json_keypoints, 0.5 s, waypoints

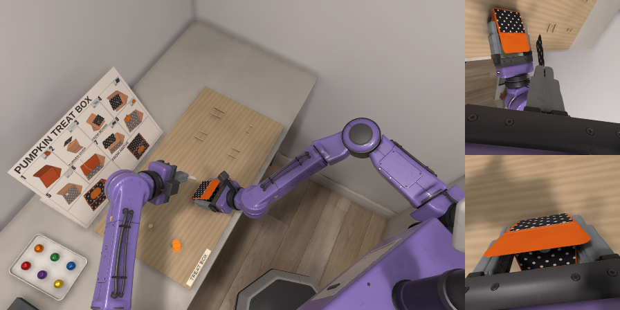R 550 110 44, 68 36 -64, 46 -89 -1, 77. L 555 186 256, 15 -66 -73, 49 -59 64, 0. Base. Camera 219 327 1074, 34 -32 -88, -56 -83 8
{"right": {"points": [468.3, 67.3, 121.2, 527.8, 153.1, 44.8, 572.2, 66.8, 44.1]}, "left": {"points": [537.4, 265.7, 344.1, 560.0, 180.2, 262.4, 550.2, 192.1, 249.6]}, "base": [0.0, 0.0, 0.000]}

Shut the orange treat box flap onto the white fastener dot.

{"right": {"points": [468.5, 65.9, 110.6, 529.7, 148.6, 34.3, 570.9, 68.6, 33.6]}, "left": {"points": [537.5, 265.0, 344.0, 560.1, 179.6, 262.1, 550.2, 191.6, 249.4]}, "base": [-0.1, 0.0, 0.000]}
